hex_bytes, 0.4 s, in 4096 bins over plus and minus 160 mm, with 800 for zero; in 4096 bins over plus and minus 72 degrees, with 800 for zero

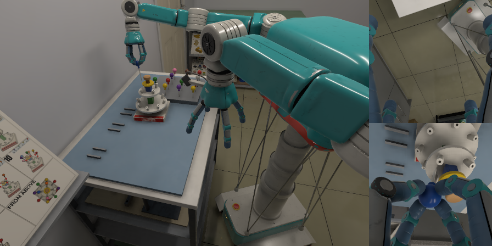R -225 375 877, 3 95 -32, 72 -24 -65, 18, tips 0 -17 121, 16 0 121, 0 15 121, -16 0 121. L 70 349 405, 0 100 0, -24 0 97, 126, tips 0 73 123, 73 0 123, 0 -73 123, -73 0 123. Base. Camera 1473, -3 64 76, 100 4 0

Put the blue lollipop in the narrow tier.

80280583D7FA7F87F8F948008008007F38007F280080080080C800800800800800800800800000800800800800800800800800800800800800800800800
